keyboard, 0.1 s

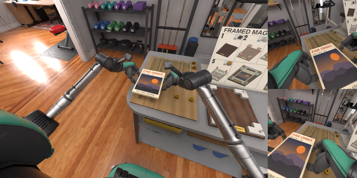R 140 422 392, -41 89 18, 36 -2 93, 28, tips 14 17 124, 15 76 126, 6 43 74, -10 40 66, -22 39 60. L -1 422 446, 43 89 -15, -34 0 -94, 27, tips 14 -17 124, 15 -76 125, 6 -43 75, -10 -40 66, -21 -39 60. Base. Head 19 42. Camera 1296, -3 75 66, 100 4 0

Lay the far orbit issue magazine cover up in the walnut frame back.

R> x1 B 2 1 -0.3
